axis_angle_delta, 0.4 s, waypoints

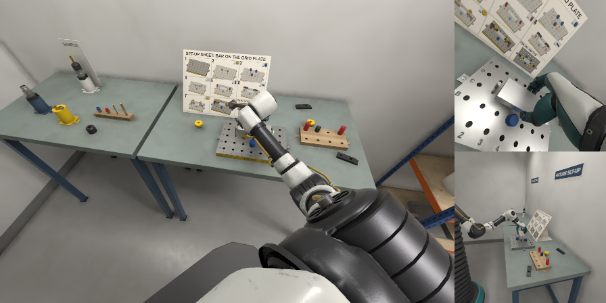R 486 -502 97, 0 0 -100, 70 -72 -1, 44, tips 15 16 125, 24 75 125, 6 75 125, -10 43 56, -22 42 51. Base. Head -35 50. Camera 55 -51 678, 52 -37 -77, -58 -81 0

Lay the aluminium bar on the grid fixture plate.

position: 0.0 0.0 -0.4; rotation: -0.47 -0.88 -0.06 0.1; gripper: 2.9; thumb: 0.2 3.0 -0.8; index: -0.2 -1.6 -0.3; middle: -0.1 -1.5 -0.5; ring: 0.0 0.0 0.0; little: 0.1 0.0 0.0
base: 0.0 0.0 0.0
